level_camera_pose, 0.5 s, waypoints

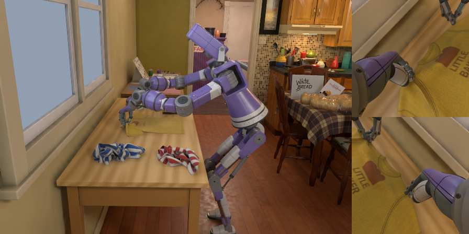R -295 597 1991, 1 100 0, -90 1 -43, 0, tips 14 52 119, 25 51 126, 3 49 125, -12 51 122. L -292 597 1730, 1 100 0, 91 -1 -41, 0, tips 18 -46 122, 22 -59 126, 5 -52 123, -12 -51 122. Base. Camera 1450, 1 30 95, 100 -2 0
R426649748501600500410501457000t500500500i500500500m500500500r500500500 L427649683501600500591499459000t500500500i500500500m500500500r500500500 B500500500

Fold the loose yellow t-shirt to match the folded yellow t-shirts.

R426651747499600499410498457010t498480504i499511501m501511500r500510500 Lt504465478i498527486m500508496
